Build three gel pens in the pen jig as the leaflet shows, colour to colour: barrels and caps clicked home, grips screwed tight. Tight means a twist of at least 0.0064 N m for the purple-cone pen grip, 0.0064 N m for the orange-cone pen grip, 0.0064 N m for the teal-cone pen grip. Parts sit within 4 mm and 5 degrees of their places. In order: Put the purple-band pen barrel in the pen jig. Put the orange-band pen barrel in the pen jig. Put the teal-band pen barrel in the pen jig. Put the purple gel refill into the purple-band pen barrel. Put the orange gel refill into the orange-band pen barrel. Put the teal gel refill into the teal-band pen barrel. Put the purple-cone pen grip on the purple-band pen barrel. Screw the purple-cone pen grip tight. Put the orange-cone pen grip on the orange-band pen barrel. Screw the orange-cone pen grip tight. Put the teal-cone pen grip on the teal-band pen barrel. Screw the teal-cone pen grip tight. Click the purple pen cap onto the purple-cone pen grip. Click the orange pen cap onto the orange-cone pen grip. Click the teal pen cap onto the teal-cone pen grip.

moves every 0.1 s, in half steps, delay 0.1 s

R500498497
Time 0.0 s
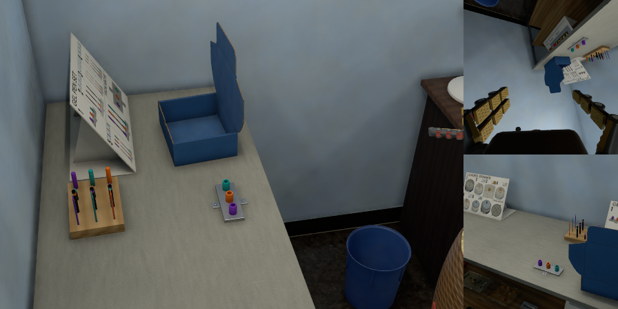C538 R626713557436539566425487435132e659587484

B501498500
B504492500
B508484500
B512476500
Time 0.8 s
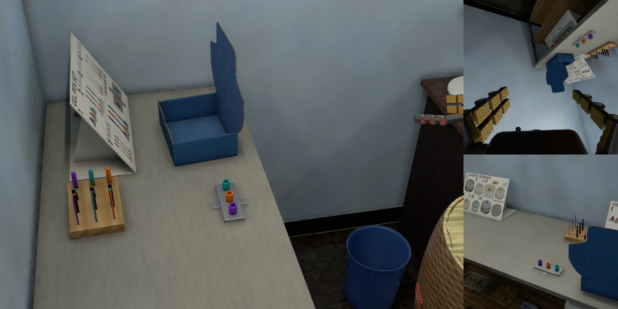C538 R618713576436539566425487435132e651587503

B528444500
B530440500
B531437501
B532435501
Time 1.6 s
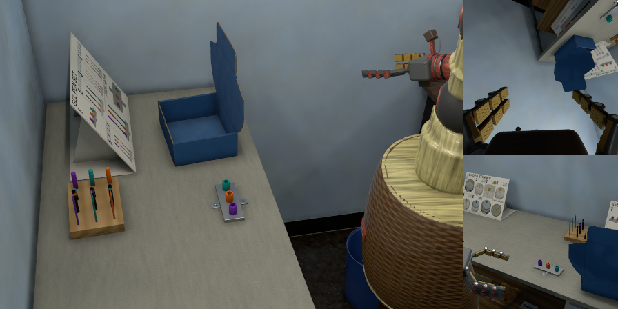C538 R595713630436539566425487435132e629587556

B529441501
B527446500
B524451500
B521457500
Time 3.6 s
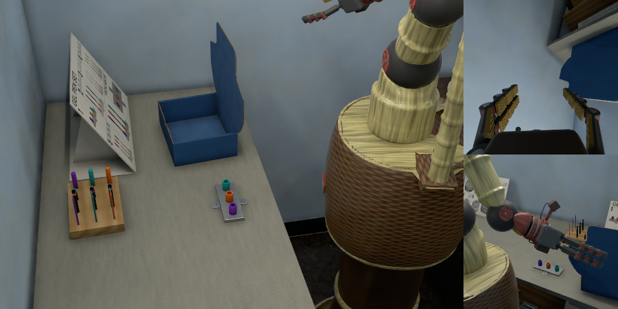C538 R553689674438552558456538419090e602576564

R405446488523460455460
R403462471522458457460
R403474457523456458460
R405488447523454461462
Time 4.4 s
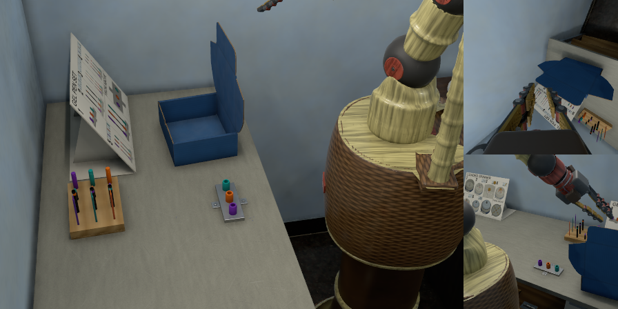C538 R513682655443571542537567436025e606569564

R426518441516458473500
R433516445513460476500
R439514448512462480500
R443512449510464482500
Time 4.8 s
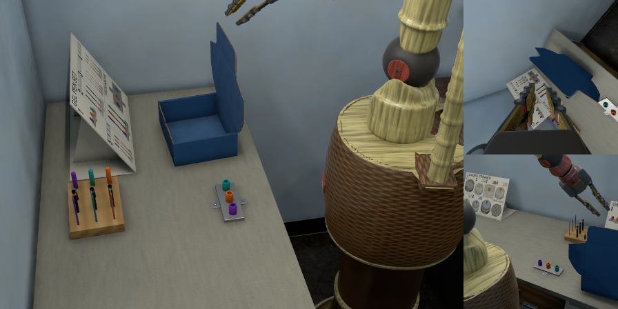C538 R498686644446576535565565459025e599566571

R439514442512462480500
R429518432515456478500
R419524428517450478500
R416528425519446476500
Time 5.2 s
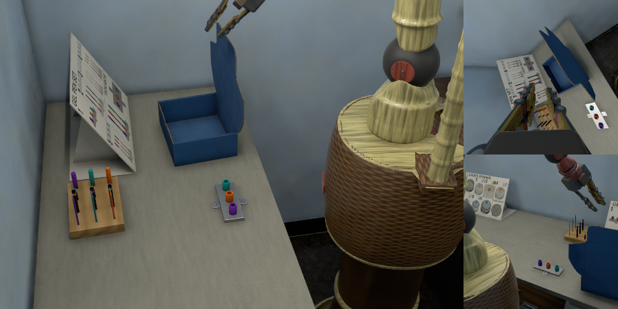C538 R484691631448581527582556489025e590567575

R416530425519444479500
R419530425520444481500
R421530426519444482500
R422530428519442482500
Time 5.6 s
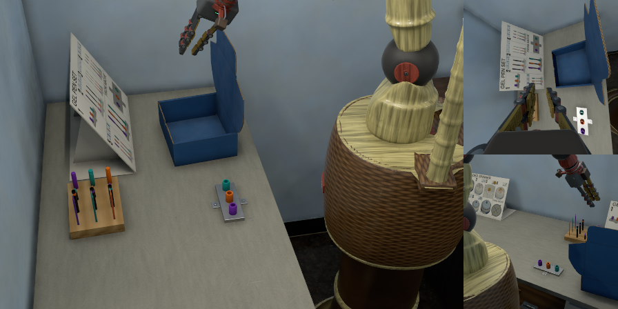C538 R466697615452585520586542530025e575570578

R421532429517442483500
R422534428517442486500
R421534429517444489500
R422534431517444489500
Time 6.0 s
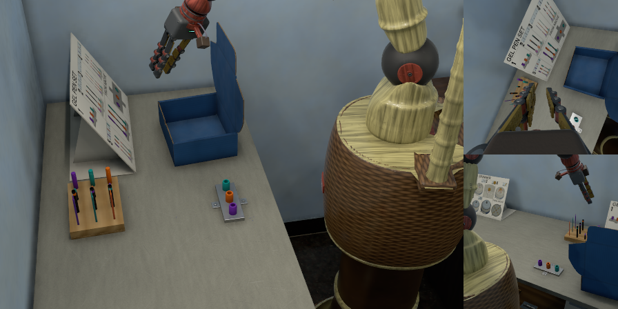C538 R449704600454588513569526567025e559575577

R422534431517446489500
R422534431516448490500
R422534431514448492500
R423534432513450493500
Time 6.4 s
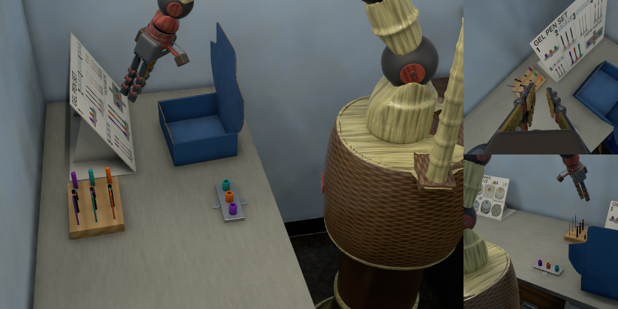C538 R432711585457590508541512591025e543583574

R423534432511454495500
R423534432510456496500
R428534436509460497500
R435532444506466497500
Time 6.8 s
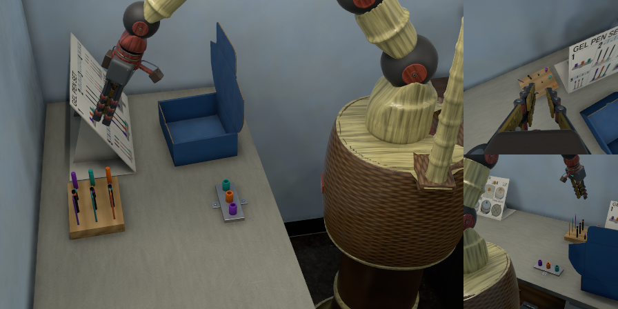C538 R416719570459591502510502599025e529593569

R450528457504474499500
R465520473503482500500
R485510487500490500500
R497500497
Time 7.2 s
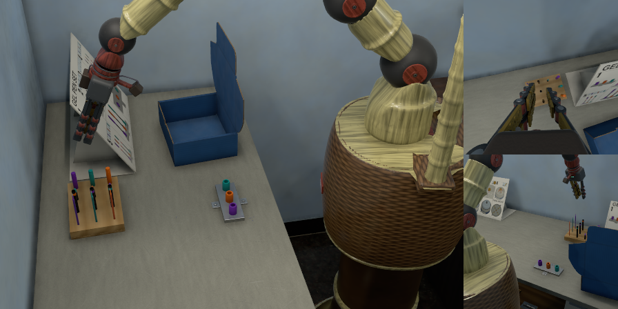C538 R407724562461592499496499600025e522600566

R503496503
hold
hold
hold
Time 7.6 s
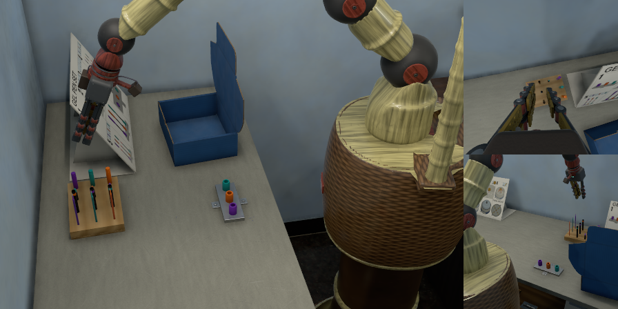C538 R407723562461592499496500600025e521600566

hold
R504496504
R504494504
R504494504
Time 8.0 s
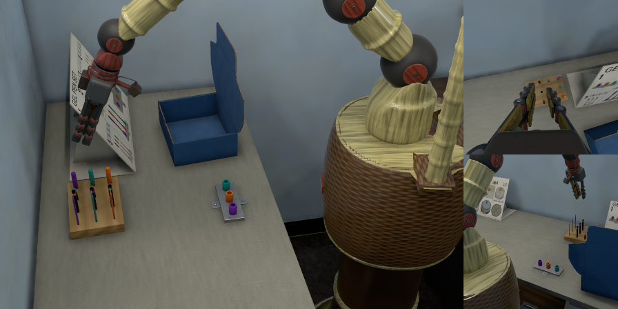C538 R407724562461592499496500600025e522600566

hold
hold
R501498501
R501506501e490520498
R503520503e492534500
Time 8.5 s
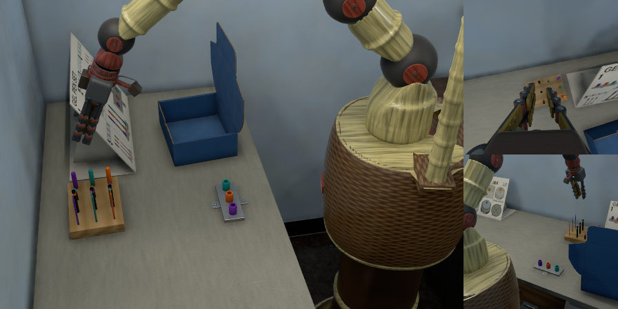C538 R407724562461592499496500600025e521601566

R504536501e492550500
R504546501e489558500
R501554501e486562500
R503548503e489558500
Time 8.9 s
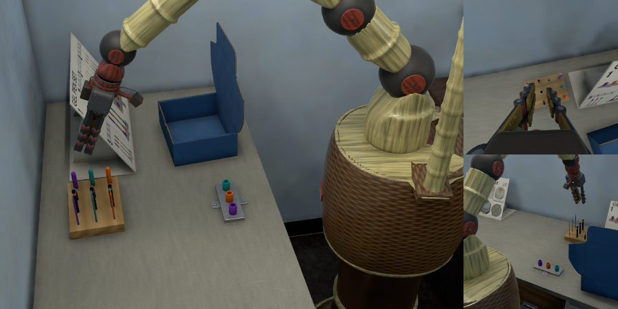C538 R407734562461592499496500600025e521610566

R503544503e490556501
R503538503e492554500
R504540501e492556500
R503542500e492556500
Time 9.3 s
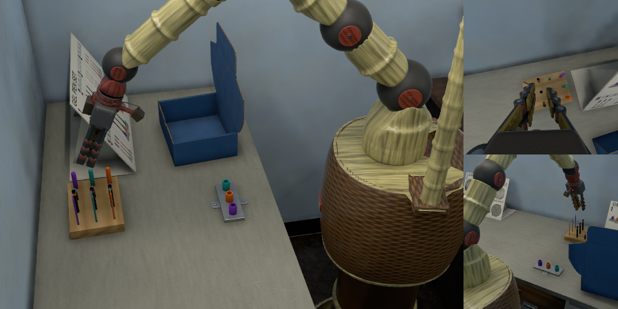C538 R407744562461592499496500600025e521620567

R501540501e492554500
R501530501e494550500
R503516503e497538500
hold
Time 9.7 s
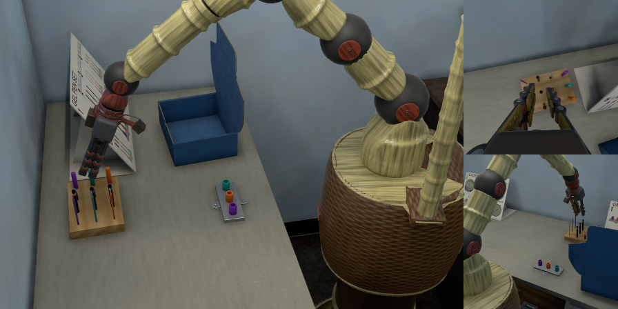C538 R407751562461592499496500600025e522628566

hold
hold
hold
R501500501
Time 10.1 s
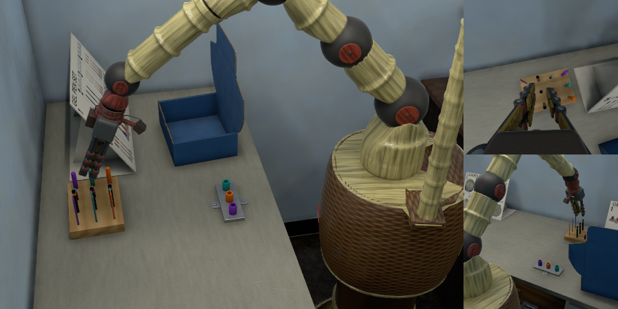C538 R407751562461592499496500600025e522628567

R501504501
R501516501
R500532503500500503500
R497546503
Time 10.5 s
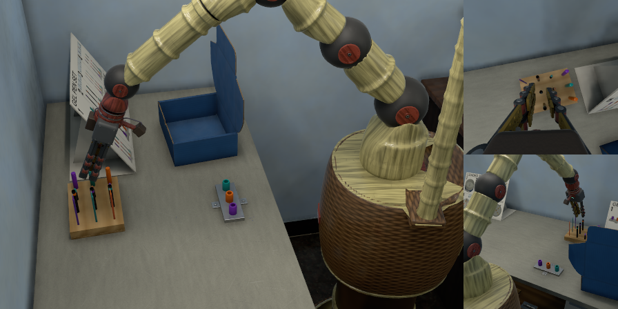C538 R407755562460592499496500600025e520630566

R499550501
R500546503
R503540503
R504538501
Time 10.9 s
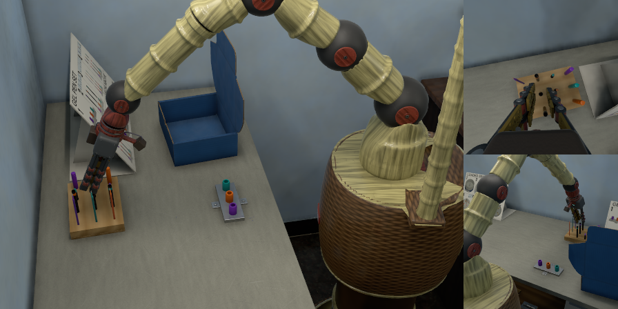C538 R406765563460592499496500600025e516635566

R504536501
R501530501
R501520501
hold
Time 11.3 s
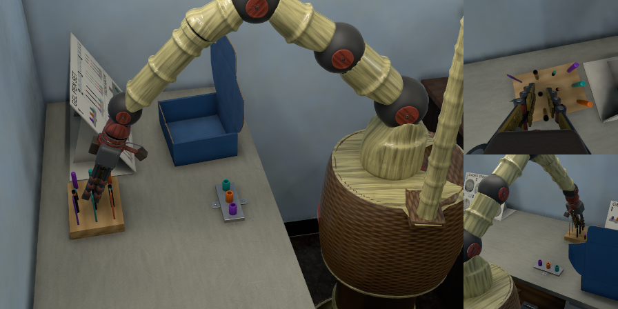C538 R406772562460592499496500600025e513639566

R504498501
R504494501500502500500
R503496503500502500475
hold
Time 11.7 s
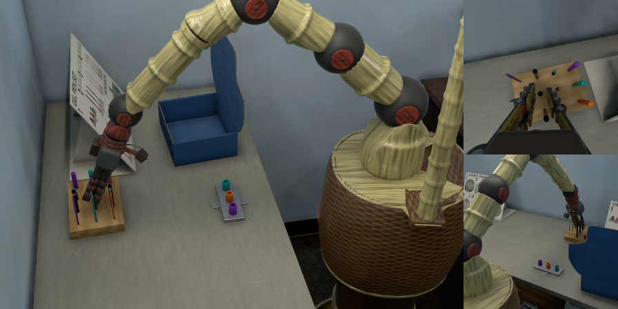C538 R406772562460591499497500600025e513639566

hold
hold
hold
hold
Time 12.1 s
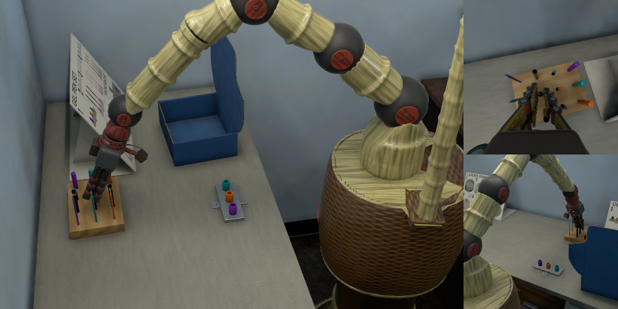C538 R406773563460592499497500600010e513639566

hold
hold
hold
hold
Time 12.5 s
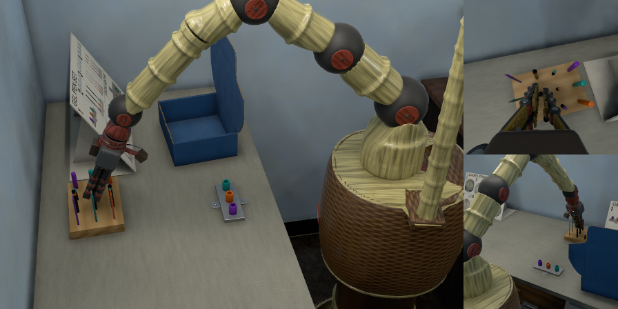C538 R406773563460592499497500600009e513639566

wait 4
R503496500
hold
hold
hold
R503480503
R503462503
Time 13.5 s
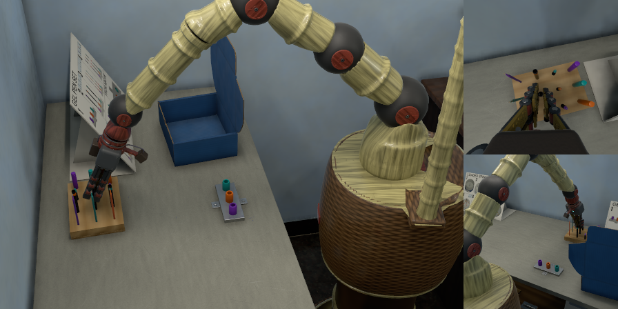C538 R406772562460592499497500600009e513638566

R504444501
R506438500
R513422499
R524410499500502500500
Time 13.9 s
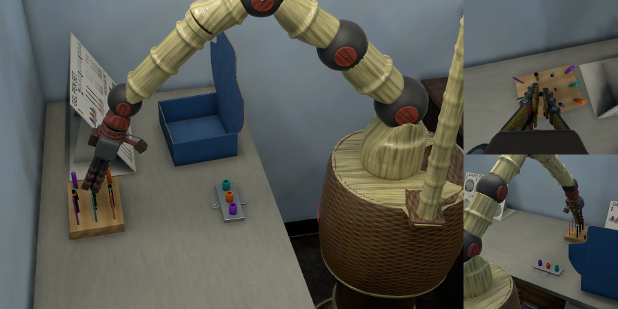C538 R407762562460591499497500600009e519631566

R544404497500506500500
R565410495499510499500
R584426494497512500500
R595442495496514501500
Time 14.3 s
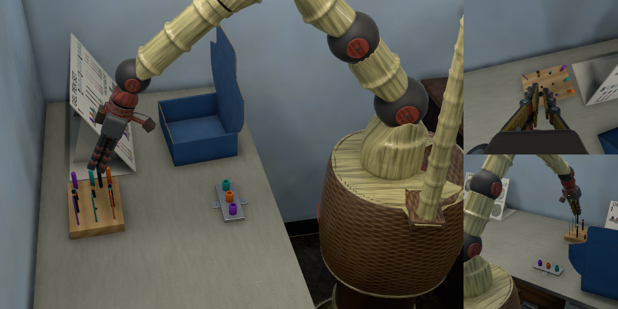C538 R417743561459591500502500600009e534617566

R603458495494514500500
R608466496493514498500
R609474501492514497500
R612478503493516496500
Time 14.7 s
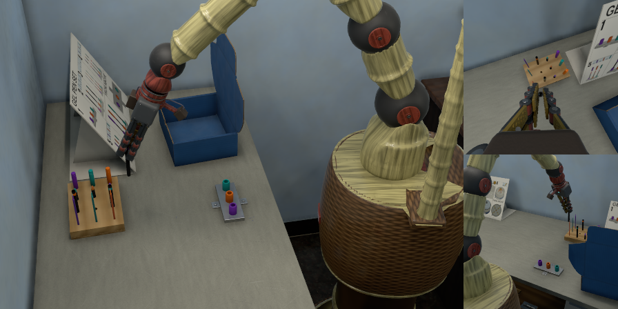C538 R438735561458591501512504599009e552606566

R613486508494516494500
R614492509496514493500
R613498510500514494500
R613506510503514494500
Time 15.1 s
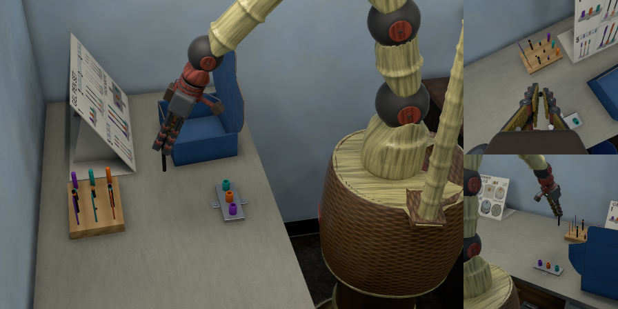C538 R461732562461592502522508597009e570600567

R613516508507514496500
R612524506509514497500
R607534502509514497500
R600544500507512499500
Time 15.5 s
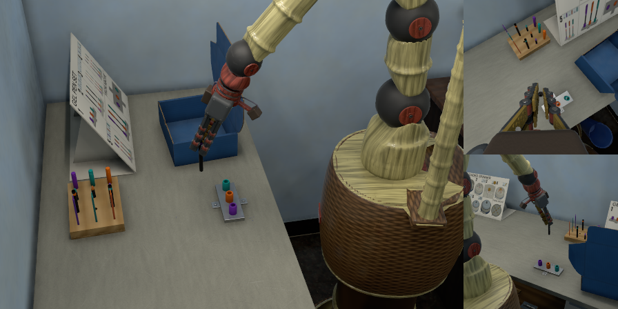C538 R484736564462592510532502595009e583597566

R582556501504510499500
R559562501501508499500
R532554502
R513538502
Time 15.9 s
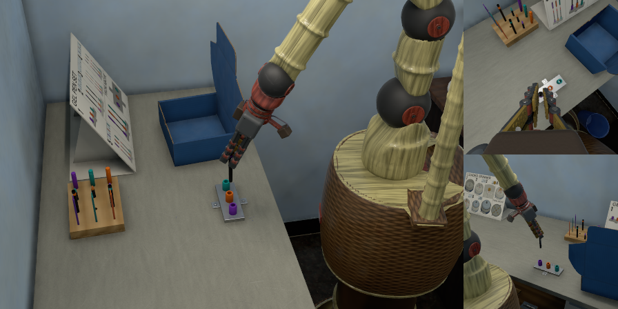C538 R499748564463592516538499592009e583601565

R504518501
R503504500
hold
hold
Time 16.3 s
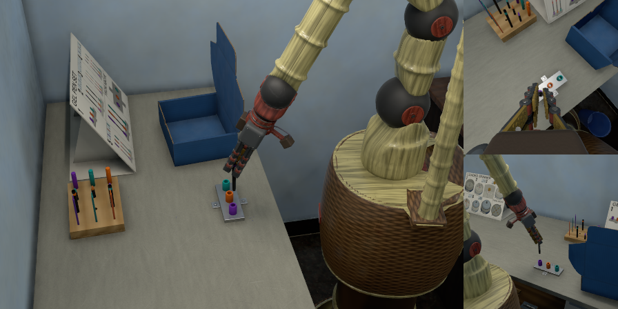C538 R500753564464592516538499592009e581602565

R501508501500502500500
R500520500
R500530497501504501500
R500532497
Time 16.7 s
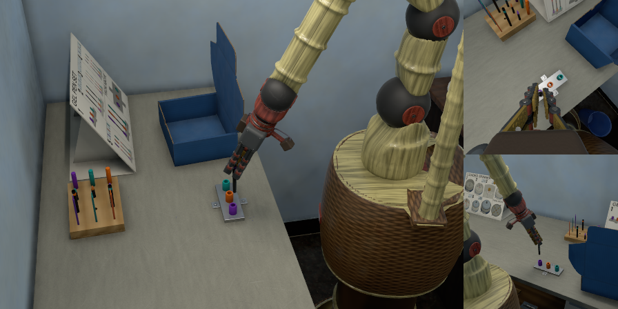C538 R499755564464592516539499592009e579605564

R501528499
R501520499499502501500
hold
hold
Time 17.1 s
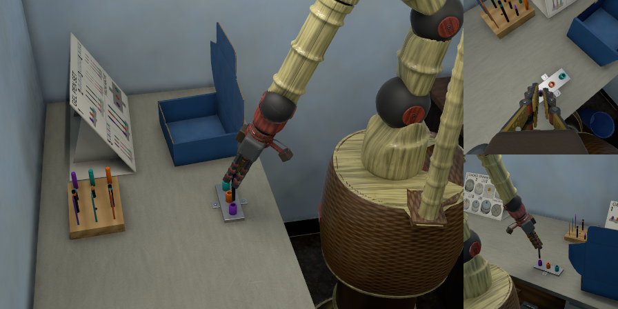C538 R499762563463591517541499591009e577609563

hold
hold
hold
R503502503
R503506503
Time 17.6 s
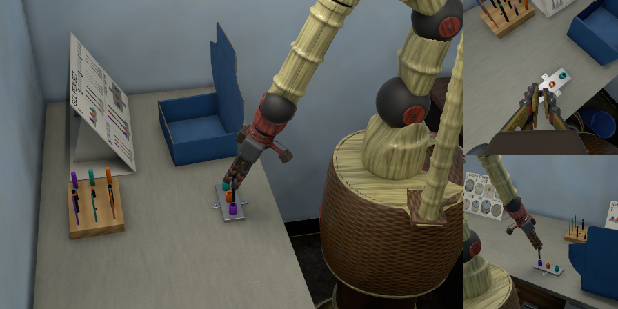C538 R499761563463591517541499591009e577609563

R501506501
R501504501
R501506501
R503508503
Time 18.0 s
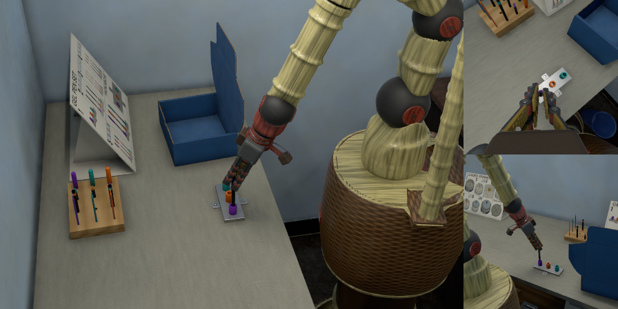C538 R499763563463591517541499591009e576611563

R501508501
R504508501
R501506501
R503508503
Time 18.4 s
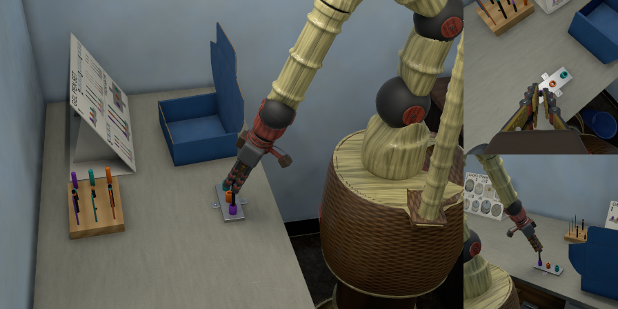C538 R499766563463591517541499591009e576613563

R503508503
R504508501
R504504501
hold
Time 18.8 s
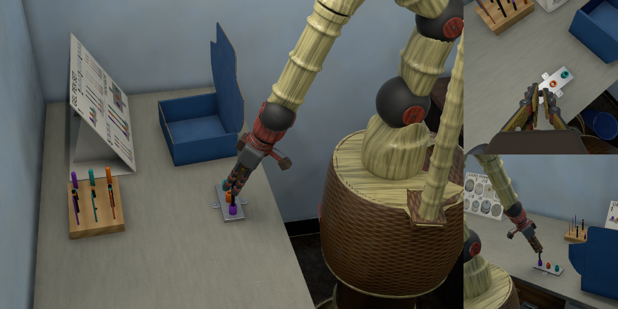C538 R499767563463591517541500591009e575614563

R503496503500500500500
hold
hold
hold
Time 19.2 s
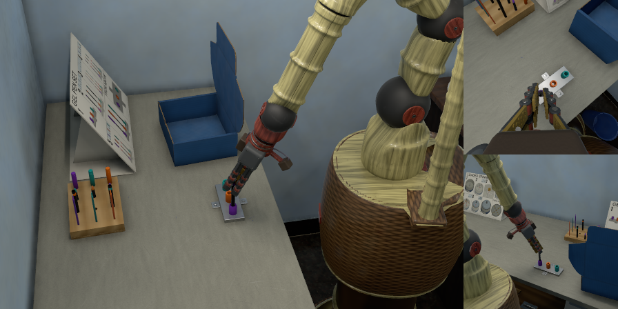C538 R499767563463591517541500591009e576614563

hold
hold
R503508503501500499500
R503518503
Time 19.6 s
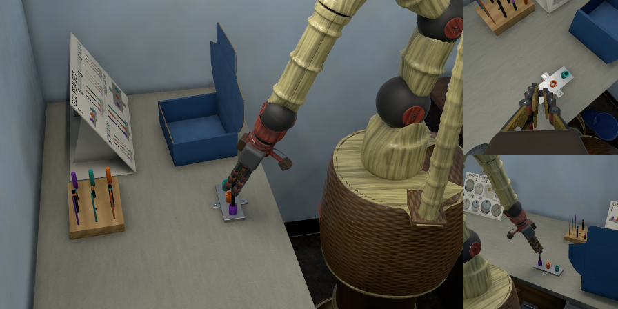C538 R499767563463591517541500591009e575614563

R503526503
R503526503
R503530503
R503532503
